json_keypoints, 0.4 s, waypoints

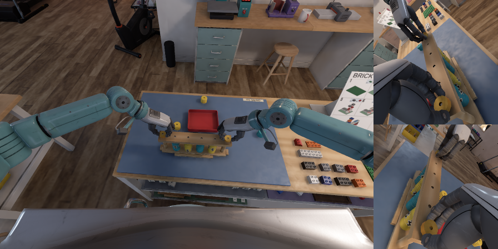R 397 -167 159, 1 -1 -100, 39 92 0, 19, tips 15 30 124, 24 64 125, 6 62 124. L 418 97 160, 1 1 -100, -11 99 1, 18, tips 14 -29 124, 24 -63 125, 6 -62 124. Base. Head 0 56. Camera 100 0 693, 56 0 -83, 0 -100 0
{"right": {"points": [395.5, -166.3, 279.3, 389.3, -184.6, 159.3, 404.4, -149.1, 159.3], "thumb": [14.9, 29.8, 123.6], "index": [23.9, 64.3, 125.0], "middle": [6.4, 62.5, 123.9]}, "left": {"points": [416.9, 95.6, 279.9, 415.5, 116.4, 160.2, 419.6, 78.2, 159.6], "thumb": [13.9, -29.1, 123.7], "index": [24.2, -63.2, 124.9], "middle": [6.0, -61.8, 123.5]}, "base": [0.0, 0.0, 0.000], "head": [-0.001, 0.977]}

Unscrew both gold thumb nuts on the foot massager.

{"right": {"points": [396.3, -166.4, 279.3, 401.4, -177.7, 159.3, 391.5, -156.2, 159.2], "thumb": [17.2, 46.8, 118.5], "index": [22.6, 55.8, 122.8], "middle": [6.3, 56.8, 121.8]}, "left": {"points": [416.5, 96.0, 279.1, 406.5, 103.1, 159.2, 425.5, 89.5, 159.1], "thumb": [18.3, -47.0, 117.8], "index": [22.4, -54.7, 121.9], "middle": [5.7, -57.1, 122.0]}, "base": [-0.1, 0.0, 0.000], "head": [-0.003, 0.977]}
